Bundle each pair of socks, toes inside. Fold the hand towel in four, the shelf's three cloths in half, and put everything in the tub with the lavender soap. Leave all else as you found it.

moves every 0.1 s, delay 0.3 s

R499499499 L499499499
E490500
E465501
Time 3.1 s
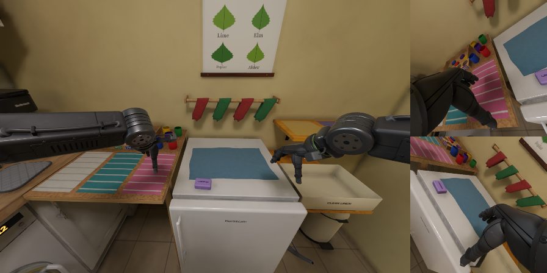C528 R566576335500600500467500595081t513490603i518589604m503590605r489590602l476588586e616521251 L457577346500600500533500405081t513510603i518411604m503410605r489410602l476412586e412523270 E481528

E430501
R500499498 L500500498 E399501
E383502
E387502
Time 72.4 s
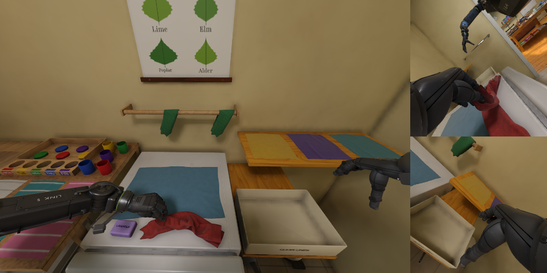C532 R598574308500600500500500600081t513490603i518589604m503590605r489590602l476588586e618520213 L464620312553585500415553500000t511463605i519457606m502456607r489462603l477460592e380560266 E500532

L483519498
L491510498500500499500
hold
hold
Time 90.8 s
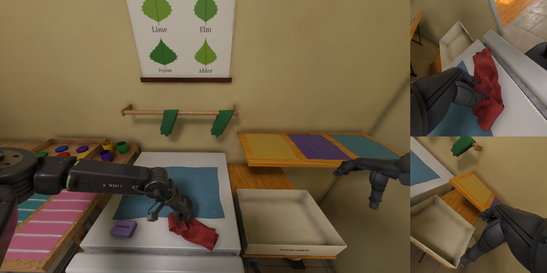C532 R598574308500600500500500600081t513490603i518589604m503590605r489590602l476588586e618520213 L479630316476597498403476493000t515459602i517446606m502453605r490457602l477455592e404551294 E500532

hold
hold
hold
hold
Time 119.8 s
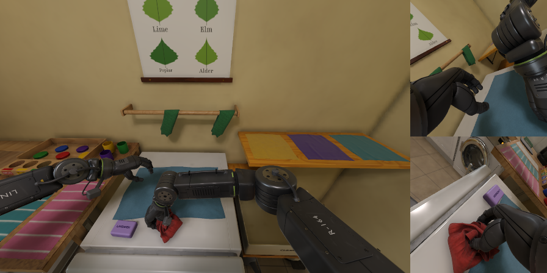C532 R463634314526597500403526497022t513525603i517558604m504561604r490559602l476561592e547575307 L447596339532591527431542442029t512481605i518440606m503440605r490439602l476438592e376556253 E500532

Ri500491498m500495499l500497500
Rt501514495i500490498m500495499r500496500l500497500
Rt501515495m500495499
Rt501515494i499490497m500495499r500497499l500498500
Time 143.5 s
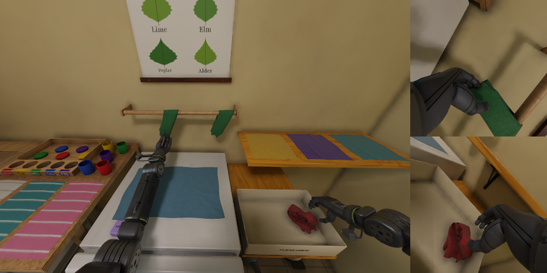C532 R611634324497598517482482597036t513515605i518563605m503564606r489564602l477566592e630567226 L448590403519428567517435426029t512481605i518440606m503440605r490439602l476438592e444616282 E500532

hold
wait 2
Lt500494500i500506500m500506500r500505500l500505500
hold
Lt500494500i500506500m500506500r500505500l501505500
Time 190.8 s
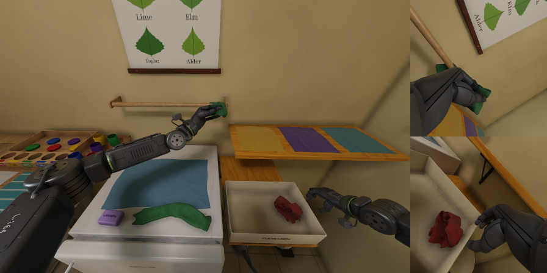C535 R611633325497598517482482597036t513515605i518563605m503564606r489564602l477566592e630566227 L514550371595468503506507400000t513466605i518458605m503460606r490462602l477460592e416569302 E500534

L499488480516504516500
L500488480516504516500
L500490480516504516500
L500491480516505516500
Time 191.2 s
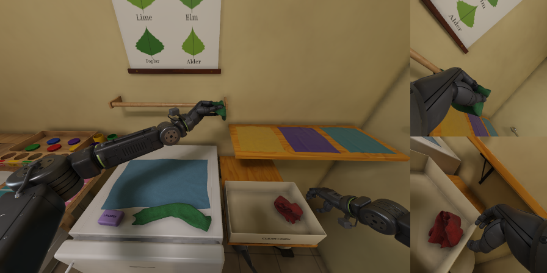C535 R611633325497598517482482597036t513515605i518563605m503564606r489564602l477566592e630566227 L514546365599487493497525403000t513466605i518458605m503461606r490462602l477460592e413565300 E500534

L499494480516505516500
L498496481516504516500
L498497481516504516500
L498498482516504515500
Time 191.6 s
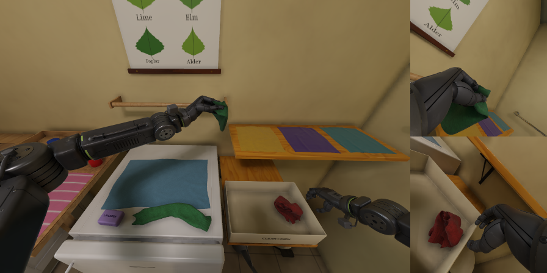C535 R611633325497598517482482597036t513515605i518563605m503564606r489564602l477566592e630566227 L515543358599507488486541410000t513466605i518458606m503461606r490462602l477460592e409555299 E500534

L497498483516504515500
L497499483516504516500
L497499484516504516500
L496500484517503516500
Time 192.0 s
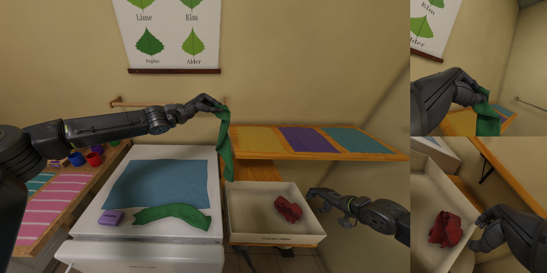C535 R611633325497598517482482597036t513515605i518563605m503564606r489564602l477566592e630566227 L514543352595527487474553419000t513466605i519457606m503461606r490462602l477460592e407543296 E500534

L496501484517503515500
L495502485517503515500
L495502485516504515500
L495503486516504516500
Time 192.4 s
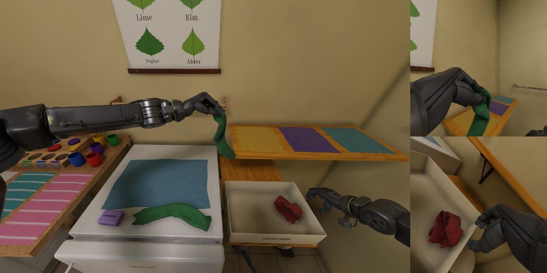C535 R611633325497598517482482597036t513515605i518563605m503564606r489564602l477566592e630566227 L513544347587548491459562433000t513466605i519457606m503461606r490462602l477460592e407531292 E500534

L495503487516503516500
L494503488517503516500
L493502489517503516500
L493502489516503516500
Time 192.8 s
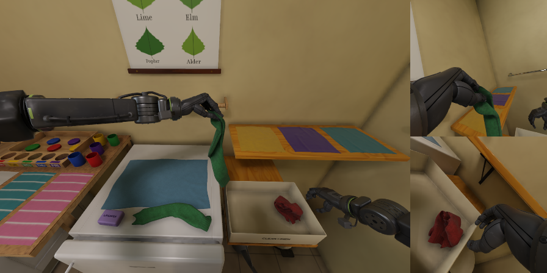C535 R611633325497598517482482597036t513515605i518563605m503564606r489564602l477566592e630566227 L512546343579562497447565445000t513466605i519457606m503461606r490462602l477460592e407525289 E500534

L493502489516503516500
L494503489516503516500
L495505486515505515500
L497507482510509513500
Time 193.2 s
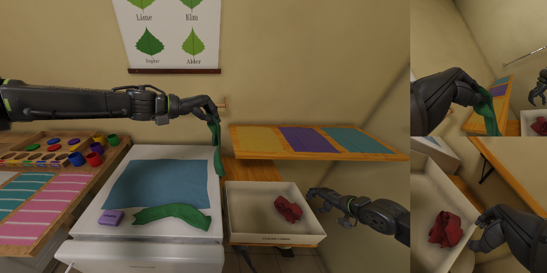C535 R611633325497598517482482597036t513515605i518563605m503564606r489564602l477566592e630566227 L509547340566575508434563460000t514466605i519457606m503461606r490462602l477460592e408517284 E500534

L499509475504514511500
L500512466500518511500
L500515457499520510500
L500517448498521510500e503492492
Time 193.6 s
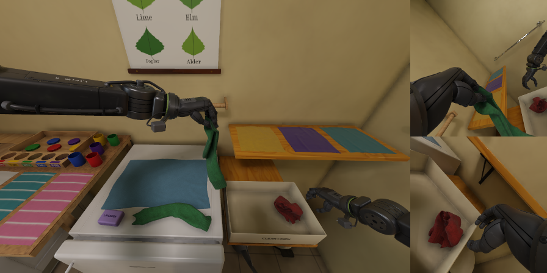C535 R611633325497598517482482597036t513515605i518563605m503564606r489564602l477566592e630566227 L508550336554583516422556474000t514466605i519457606m503461606r490462602l477460592e410510279 E500534

L500516448498519509500e501494493
L499511463498513507500
hold
L499501493
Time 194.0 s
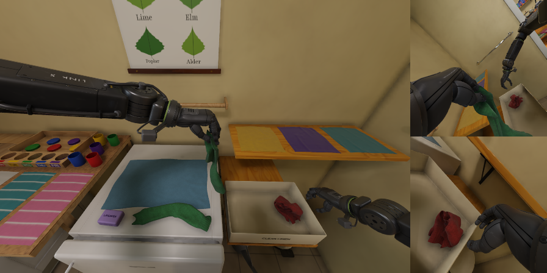C535 R611633325497598517482482597036t513515605i518563605m503564606r489564602l477566592e630566227 L508555319545589503411545495000t514465605i519457606m503461606r490462602l477460592e412505276 E500534

L499500498500501500500
hold
hold
hold
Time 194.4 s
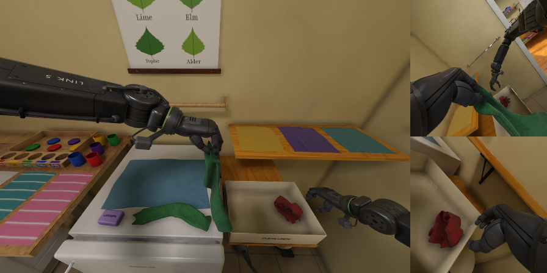C535 R611633325497598517482482597036t513515605i518563605m503564606r489564602l477566592e630566227 L508557315542591500409542499000t514465605i519457606m503461606r490462602l477460592e412504275 E500534

hold
hold
hold
hold
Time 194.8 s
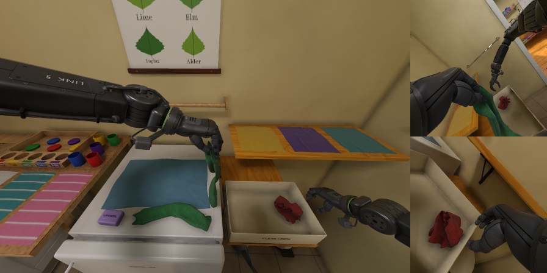C535 R611633325497598517482482597036t513515605i518563605m503564606r489564602l477566592e630566227 L508557315542591500409542500000t514465605i519457606m503461606r490462602l477460592e412504275 E500534

hold
hold
hold
hold
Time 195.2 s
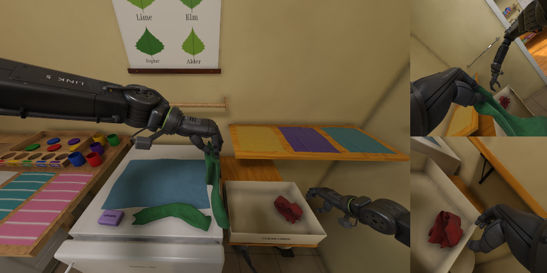C535 R611633325497598517482482597036t513515605i518563605m503564606r489564602l477566592e630566227 L508557315542591500409542500000t514465605i519457606m503461606r490462602l477460592e412504275 E500534

hold
hold
hold
hold
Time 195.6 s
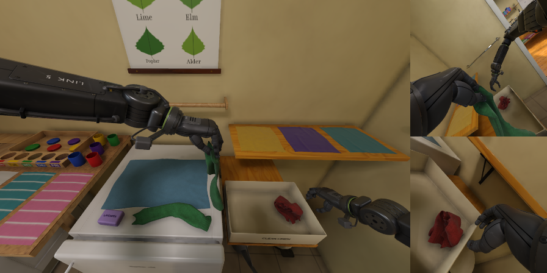C535 R611633325497598517482482597036t513515605i518563605m503564606r489564602l477566592e630566227 L508557315542591500409542500000t514465605i519457606m503461606r490462602l477460592e412504275 E500534

hold
hold
hold
hold
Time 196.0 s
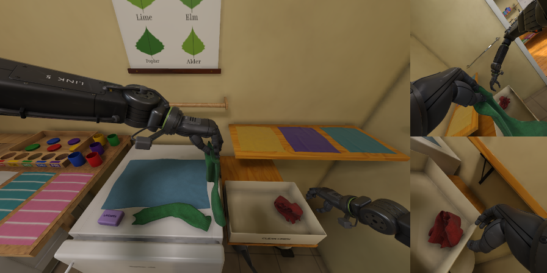C535 R611633325497598517482482597036t513515605i518563605m503564606r489564602l477566592e630566227 L508557315542591500409542500000t514465605i519457606m503461606r490462602l477460592e412504275 E500534

hold
hold
hold
hold
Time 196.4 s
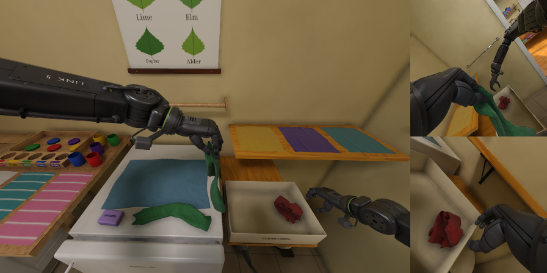C535 R611633325497598517482482597036t513515605i518563605m503564606r489564602l477566592e630566227 L508557315542591500409542500000t514465605i519457606m503461606r490462602l477460592e412504275 E500534

hold
hold
hold
hold
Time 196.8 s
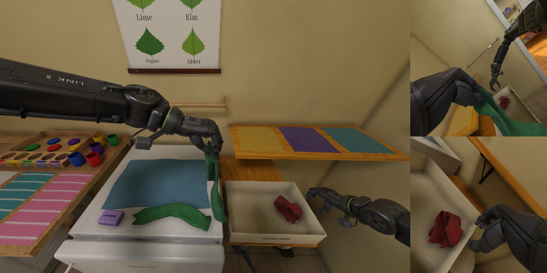C535 R611633325497598517482482597036t513515605i518563605m503564606r489564602l477566592e630566227 L508557315542591500409542500000t514465605i519457606m503461606r490462602l477460592e412504275 E500534

hold
hold
hold
hold
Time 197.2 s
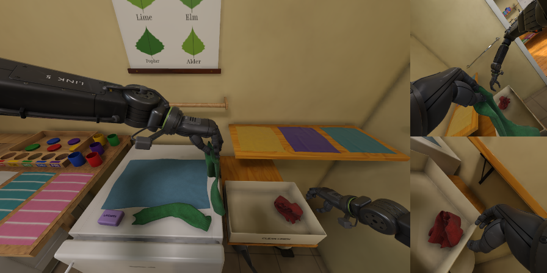C535 R611633325497598517482482597036t513515605i518563605m503564606r489564602l477566592e630566227 L508557315542591500409542500000t514465605i519457606m503461606r490462602l477460592e412504275 E500534

hold
hold
hold
hold
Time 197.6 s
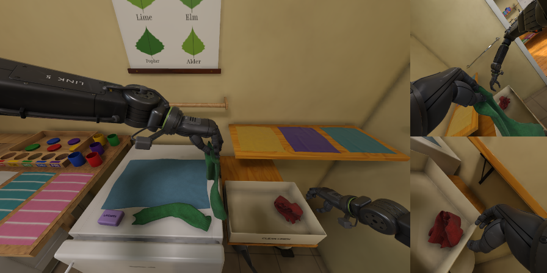C535 R611633325497598517482482597036t513515605i518563605m503564606r489564602l477566592e630566227 L508557315542591500409542500000t514465605i519457606m503461606r490462602l477460592e412504275 E500534

hold
hold
hold
hold
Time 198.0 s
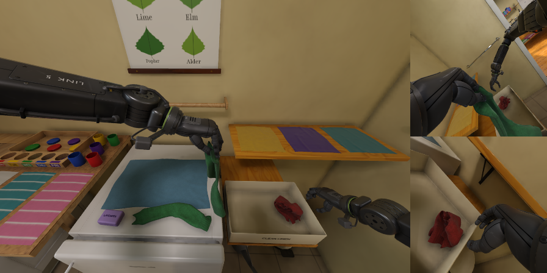C535 R611633325497598517482482597036t513515605i518563605m503564606r489564602l477566592e630566227 L508557315542591500409542500000t514465605i519457606m503461606r490462602l477460592e412504275 E500534

hold
hold
hold
hold
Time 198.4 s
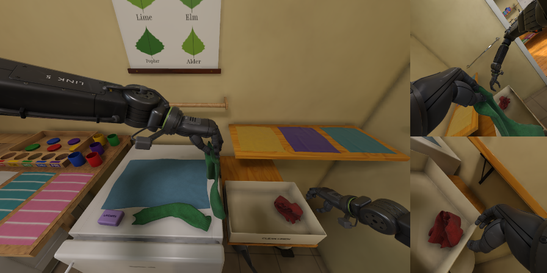C535 R611633325497598517482482597036t513515605i518563605m503564606r489564602l477566592e630566227 L508557315542591500409542500000t514465605i519457606m503461606r490462602l477460592e412504275 E500534

hold
hold
hold
hold
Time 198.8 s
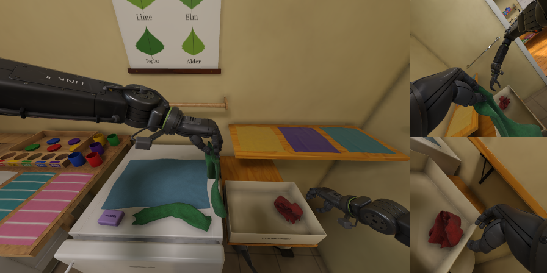C535 R611633325497598517482482597036t513515605i518563605m503564606r489564602l477566592e630566227 L508557315542591500409542500000t514465605i519457606m503461606r490462602l477460592e412504275 E500534

hold
hold
hold
hold
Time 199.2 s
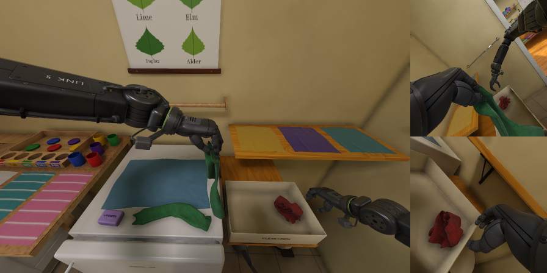C535 R611633325497598517482482597036t513515605i518563605m503564606r489564602l477566592e630566227 L508557315542591500409542500000t514465605i519457606m503461606r490462602l477460592e412504275 E500534

hold
hold
hold
hold
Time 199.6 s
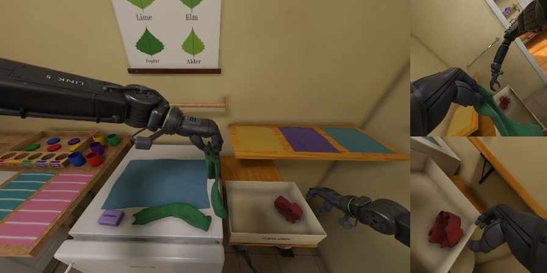C535 R611633325497598517482482597036t513515605i518563605m503564606r489564602l477566592e630566227 L508557315542591500409542500000t514465605i519457606m503461606r490462602l477460592e412504275 E500534

hold
hold
hold
hold
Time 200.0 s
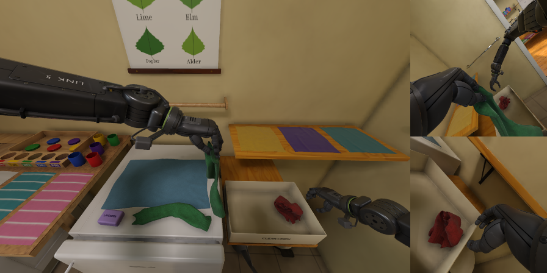C535 R611633325497598517482482597036t513515605i518563605m503564606r489564602l477566592e630566227 L508557315542591500409542500000t514465605i519457606m503461606r490462602l477460592e412504275 E500534

hold
hold
hold
hold
